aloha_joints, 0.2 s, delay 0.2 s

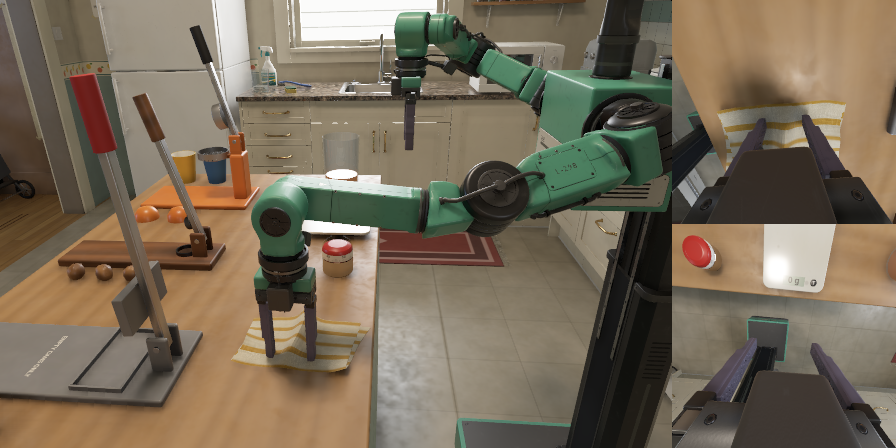R joints 114 50 -85 119 115 -102 73, 397 -133 220, 0 0 -100, 0 -100 0, 80. L joints 69 23 -38 34 43 -95 87, 585 353 14, 0 -1 -100, 100 -5 0, 52. Torso joints 778. Camera 445 932 485, 10 -91 -41, -99 -10 -2
[1.204, 0.396, -0.656, 0.599, 0.759, -1.665, 1.517, 0.66, 1.992, 0.865, -1.486, 2.072, 2.014, -1.785, 1.268, 1.00, 0.778]

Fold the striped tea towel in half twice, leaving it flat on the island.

[1.225, 0.372, -0.684, 0.521, 0.768, -1.621, 1.496, 0.43, 1.990, 0.854, -1.488, 2.056, 2.011, -1.787, 1.263, 1.00, 0.777]
